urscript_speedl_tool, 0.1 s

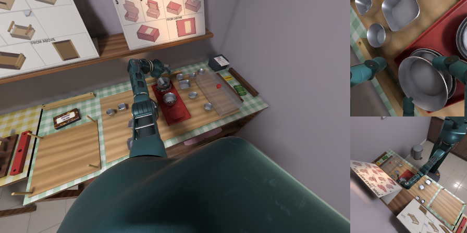R -69 538 628, 38 87 32, -66 50 -57, 76, tips 0 -45 152, 40 23 152, -41 24 153. Base. Head -42 59. Camera 651, 0 85 52, 100 0 0

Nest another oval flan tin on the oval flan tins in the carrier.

speedl(in_tool([0.005, 0.035, 0.060, 0.00, 0.02, 0.04]), a=5)
rq_move(149)
set_thumb([0.000, 0.000, 0.000])
set_index([0.000, 0.000, 0.000])
set_middle([0.000, 0.000, 0.000])
set_base([0.000, 0.000, 0.00])
set_head([0.00, 0.00])
